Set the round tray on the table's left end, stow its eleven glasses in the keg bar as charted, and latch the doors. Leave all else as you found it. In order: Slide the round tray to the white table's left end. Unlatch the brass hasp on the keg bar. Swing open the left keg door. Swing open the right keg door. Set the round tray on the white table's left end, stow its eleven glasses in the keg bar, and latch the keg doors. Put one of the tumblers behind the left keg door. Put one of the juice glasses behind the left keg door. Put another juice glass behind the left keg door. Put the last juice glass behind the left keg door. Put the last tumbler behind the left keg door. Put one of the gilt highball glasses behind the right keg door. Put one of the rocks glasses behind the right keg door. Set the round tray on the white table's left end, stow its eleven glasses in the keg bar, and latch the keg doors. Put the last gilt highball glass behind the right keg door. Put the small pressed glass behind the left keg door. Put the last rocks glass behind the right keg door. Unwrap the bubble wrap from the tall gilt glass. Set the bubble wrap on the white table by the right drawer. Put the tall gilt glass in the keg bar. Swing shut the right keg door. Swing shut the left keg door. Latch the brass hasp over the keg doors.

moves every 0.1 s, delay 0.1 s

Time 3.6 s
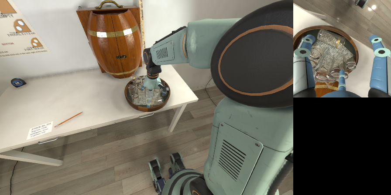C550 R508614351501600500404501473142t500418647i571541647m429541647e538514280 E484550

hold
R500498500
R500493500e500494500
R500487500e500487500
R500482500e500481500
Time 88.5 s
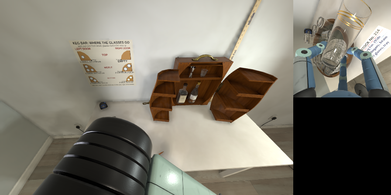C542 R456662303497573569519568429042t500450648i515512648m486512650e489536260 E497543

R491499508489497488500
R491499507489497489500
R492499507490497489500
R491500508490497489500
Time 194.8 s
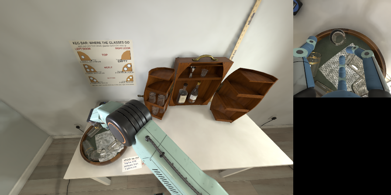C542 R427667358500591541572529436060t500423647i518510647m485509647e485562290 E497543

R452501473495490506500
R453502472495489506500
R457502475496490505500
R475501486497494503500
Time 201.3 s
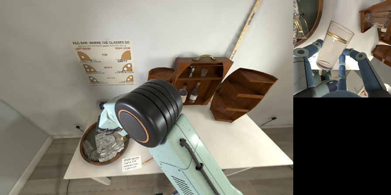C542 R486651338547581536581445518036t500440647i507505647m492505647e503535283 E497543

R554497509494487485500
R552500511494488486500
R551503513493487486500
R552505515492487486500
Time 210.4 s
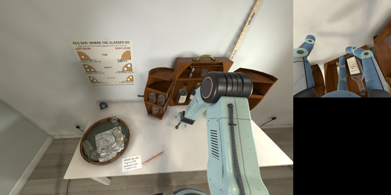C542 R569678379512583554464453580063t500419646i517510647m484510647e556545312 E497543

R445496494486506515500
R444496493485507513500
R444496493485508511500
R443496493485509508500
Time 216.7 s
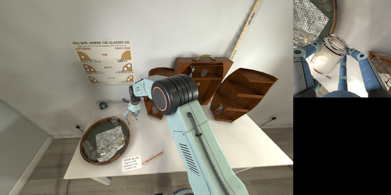C543 R481655371484599506584510553043t500437645i510509649m491510649e522542304 E497543

R554490502509510500500
R554492500509509500500
R554493499509509500500
R555495498509509499500
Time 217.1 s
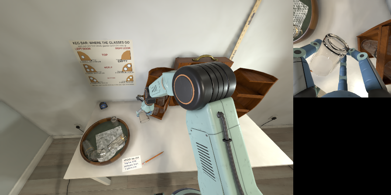C543 R504651372485596522591504541043t500437645i510509649m491510649e534532298 E497543

R555496497509509499500
R555497496509510499500
R554498496509510498500
R554498496509509497500
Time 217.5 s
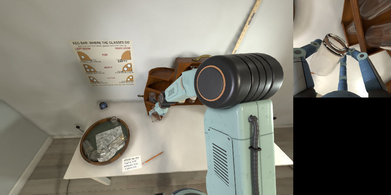C542 R528650371491592537596498528043t500437645i510509649m491510649e544525292 E497543

R554498496509509497500
R554498496509509498500
R555496496510510498500
R555496496510510497500
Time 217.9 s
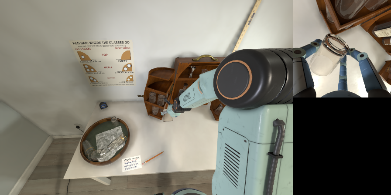C543 R551648369500586551599492514043t500437645i510509649m491509649e551523289 E497543

R556495497510510496500
R557494497510510496500
R556493497511511497500
R554493497512511497500
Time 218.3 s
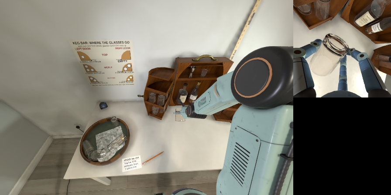C543 R575646368512577563599487497043t500437645i510509649m491509649e559522287 E497543

R555492497512511496500
R554490498512511495500
R553490498512512495500
R553490499512512496500
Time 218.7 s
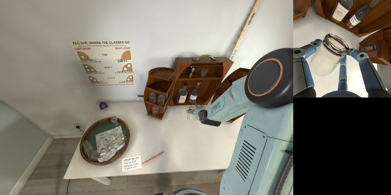C542 R599641368527563572596483478043t500437645i510509649m491509649e567523288 E497543

R553489499513512496500
R553489499513512495500
R553490499513512494500
R552490499513512494500
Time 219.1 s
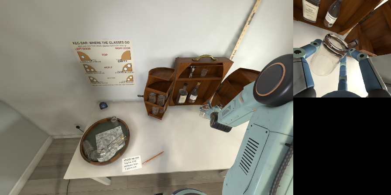C542 R623636367544547577590483459043t500437645i510509649m491509649e576528291 E497543

R552490498514511494500
R554491496514512494500
R554492495514512493500
R552493494514512493500
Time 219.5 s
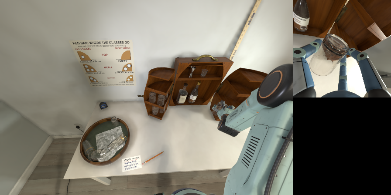C543 R646632366560526575580486441043t500437645i510509649m491509649e586535295 E497543

R552495491514512493500
R550496489514512492500
R532498492509508494500
R511499496
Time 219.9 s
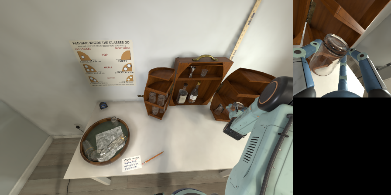C543 R666630362573507568568491428043t500437645i510509649m491509649e596545298 E497543

hold
hold
hold
hold
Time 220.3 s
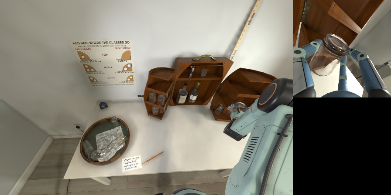C543 R666629361573506568568491427043t500437645i510509649m491509649e596545298 E497543

R500500501
hold
R500500501
hold
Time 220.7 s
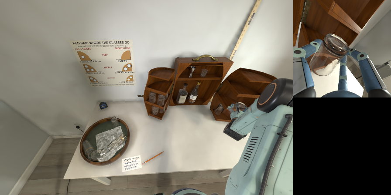C543 R666630362573506568568490427043t500437645i510509649m491509649e596545298 E497543

hold
hold
R505500503501496502500
R511500506501493504500
R515501509501494503500
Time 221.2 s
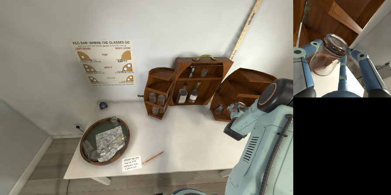C543 R668630363571507571571492430043t500437645i510509649m491509649e599545297 E497543

R516500513500496502500
R516500515
R516499516
R517499516
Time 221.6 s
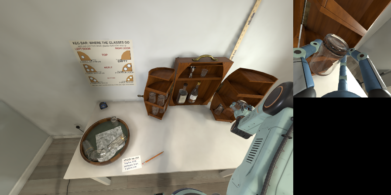C543 R674630369567509574574494433043t500437645i510509649m491509649e602548297 E497543

R518499516
R517499515
R517499516
R517500516
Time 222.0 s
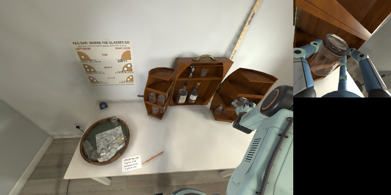C543 R682630376567509574574494433043t500437645i510509649m491509649e604553299 E497543

R517499515
R515499514
R513499512
R511499510
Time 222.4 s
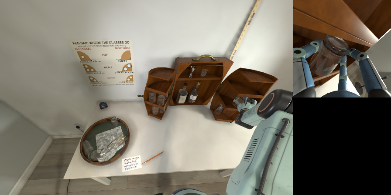C543 R689630383567509574574494433043t500437645i510509649m491509649e607557300 E497543

R509499507
R505500504
R501502501
R500503500
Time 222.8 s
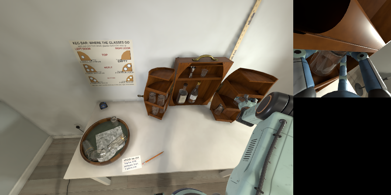C543 R692630385567509574574494433043t500437645i510509649m491509649e608559301 E497543

R500507500
R500509500
R499509500
R499509499
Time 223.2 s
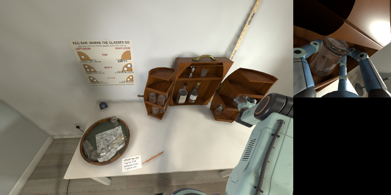C543 R692633385567509574574494433043t500437645i510509649m491509649e608562302 E497543

R500508499
hold
R500501500
R500501500
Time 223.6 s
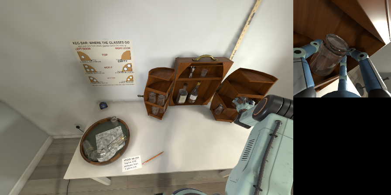C543 R692635385567509574574494433043t500437645i510509649m491509649e609563302 E497543

hold
Rt500491499i506503500m494503500
Rt500495501
Rt500496501i506504500m494503500
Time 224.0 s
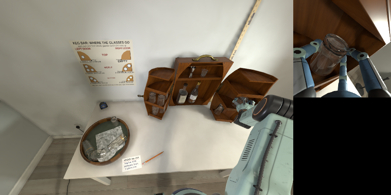C542 R692636385567509574574494433048t500434645i511510648m490510648e609564302 E497543

Rt500497501i505503500m494503500
Rt500498501i503500499m496500499
Rt500498501
Rt500498501i501498499m499498499
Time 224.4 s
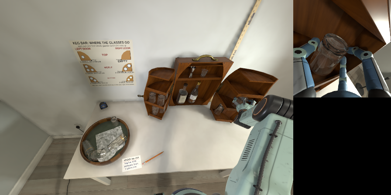C542 R692636385567509574574494433059t500430647i517512648m483512648e609564302 E497543

Rt500497501
Rt500497500m499499499
Rt500496500
Rt500495500
Rt500495499
Rt500494498
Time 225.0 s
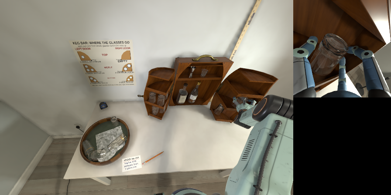C542 R692636385567509574574494433063t500422647i518511647m482511646e609564302 E497543

R499500499t500495498
R497500494t500496499
R494500488
R487500481
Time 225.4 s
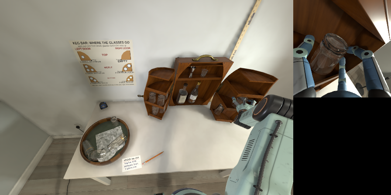C543 R691636383567509574574494433067t500417645i518511647m482511646e609562301 E497543

R480500476
R474500471
R470500468
R465501470497498498500
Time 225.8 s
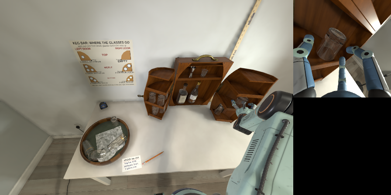C543 R682636372567509574574494433067t500416645i518511647m482511646e606554298 E497543

R462502476493497497500
R456503485487494495500
R452504493482491493500
R448505497479488491500
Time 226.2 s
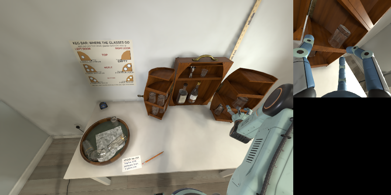C542 R665637363563515576578481440067t500416645i518511647m482511646e599545296 E497543

R446505498477486490500
R446505497478485490500
R447505496479485490500
R446505496479484489500
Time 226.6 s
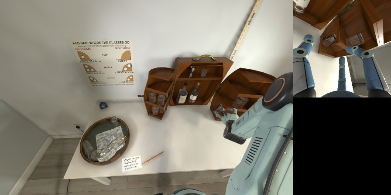C542 R641639361551532580582454467067t500416645i518511647m482511646e588536294 E497543

R446505496480482489500
R446505495481481489500
R446505494481481489500
R447505494482480489500
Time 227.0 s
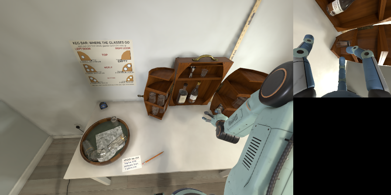C543 R617642359537548580576435504067t500416645i518511647m482511646e577528290 E497543

R447505494483479489500
R447505495483478488500
R447505495483477488500
R447506494484477489500
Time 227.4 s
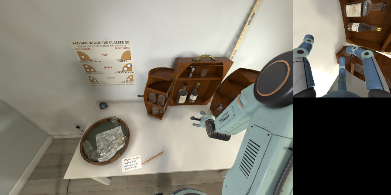C542 R594645356523563574556429543067t500416645i518511647m482511646e566522286 E497543

R447506494484476489500
R447506494485475489500
R448505494485475490500
R448505493485474491500
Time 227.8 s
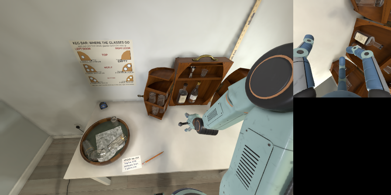C542 R571648353510576564523436573067t500416645i518511647m482511646e557519282 E497543

R447505492485473491500
R448506492486474492500
R447506491487473493500
R446506490487472494500
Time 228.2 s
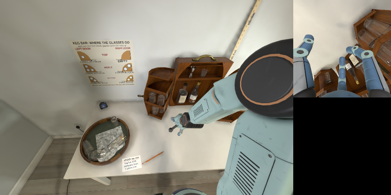C542 R548651349499588548483453586067t500416645i518511647m482511646e549518280 E497543

R446505489487472494500
R446505488487473494500
R443506486486472495500
R444505485487471497500
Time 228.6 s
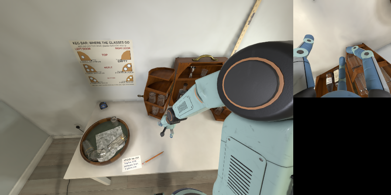C542 R526653343492596528444473578067t500416645i518511647m482511646e541519283 E497543

R445504485487470498500
R447505486488471499500
R448505487488471500500
R447504487488470500500
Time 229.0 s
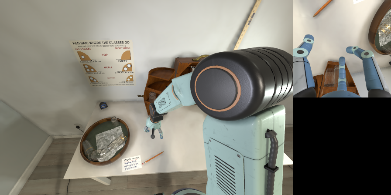C542 R503655336489599505414488550067t500416645i518511647m482511646e531524287 E497543

R447504487489470501500
R447504487490469502500
R448504488490469502500
R447504488490470503500
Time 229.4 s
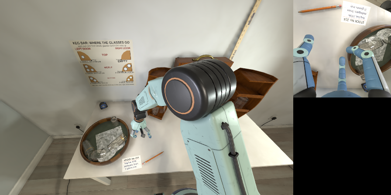C542 R480656330492598484401493508067t500416645i518511647m482511646e518533292 E497543

R446505489491470504500
R446505489492469505500
R446505488493469505500
R447505487493469506500
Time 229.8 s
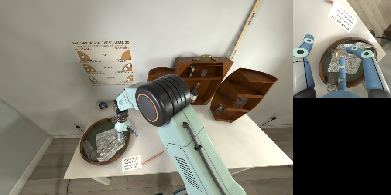C543 R457658324498595469408487464067t500416645i518511647m482511646e503546295 E497543

R448504487494470507500
R448504485494470507500
R449504483495469507500
R452504480495470508500
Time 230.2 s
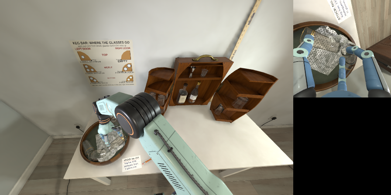C543 R435660318507592461435475429067t500416645i518511647m482511646e488563294 E497543

R454504477495470508500
R458503475495470508500
R462503474496472508500
R477502482497483506500
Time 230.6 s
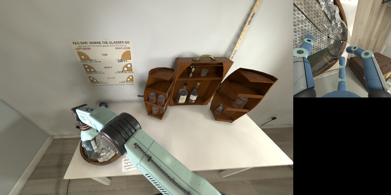C543 R416661308515590459476463410067t500416645i518511647m482511646e475582288 E497543

R492500494499494502500
hold
hold
R499512495504499500500
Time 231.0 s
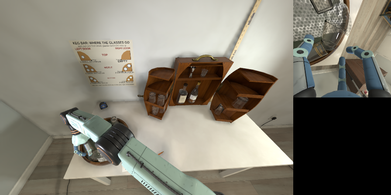C543 R412661305517590460487462409067t500416645i518511647m482511646e474585287 E497543

R497524489508498500500
R498527488508498500500
R500526492505499500500
R501524495
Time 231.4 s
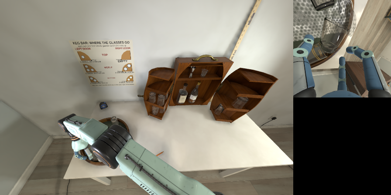C542 R411671301518593468489470405067t500416645i518511647m482511646e472583283 E497543

R502520497501500500500
R502517497
R502513497
R501507499
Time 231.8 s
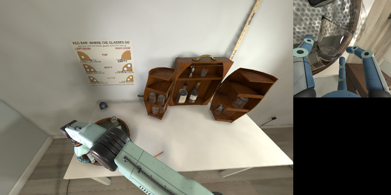C542 R412679300518593470489471405067t500416645i518511647m482511646e471585283 E497543

R501503500m499500501
Rm498499502
Rm497499502
Rm497498502
R501505499m496497502
R502507499m495497502
Rm494496503
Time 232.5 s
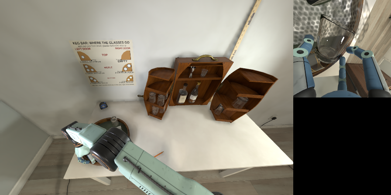C542 R412680300517594470490471405066t500416645i518511647m484510646e471585283 E497543

Rm493496503
Rm492496503
Rm490497503
Rt500509501i493496500m493497503
Rt500509502i494496501m496498502
